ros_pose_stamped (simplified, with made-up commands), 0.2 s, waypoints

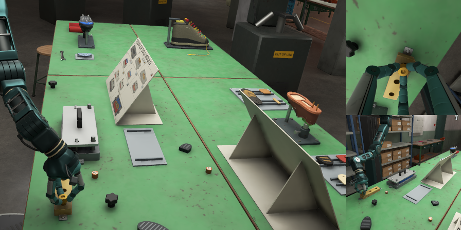R 83 -538 48, 0 0 -100, -81 59 0, 19, tips 0 -17 152, 14 8 152, -17 10 151. Base. Camera -257 -1307 746, 62 65 -44, 75 -65 11
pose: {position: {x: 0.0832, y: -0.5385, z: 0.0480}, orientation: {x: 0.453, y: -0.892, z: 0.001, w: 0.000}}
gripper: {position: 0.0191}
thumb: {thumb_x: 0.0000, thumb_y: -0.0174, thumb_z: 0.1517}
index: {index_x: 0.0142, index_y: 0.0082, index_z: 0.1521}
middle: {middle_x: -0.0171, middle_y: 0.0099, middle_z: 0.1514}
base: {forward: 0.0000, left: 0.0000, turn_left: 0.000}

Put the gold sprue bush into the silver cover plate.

pose: {position: {x: 0.0845, y: -0.5368, z: 0.0629}, orientation: {x: 0.453, y: -0.892, z: 0.001, w: 0.000}}
gripper: {position: 0.0041}
thumb: {thumb_x: 0.0000, thumb_y: 0.0006, thumb_z: 0.1424}
index: {index_x: -0.0091, index_y: -0.0054, index_z: 0.1367}
middle: {middle_x: 0.0049, middle_y: -0.0031, middle_z: 0.1384}
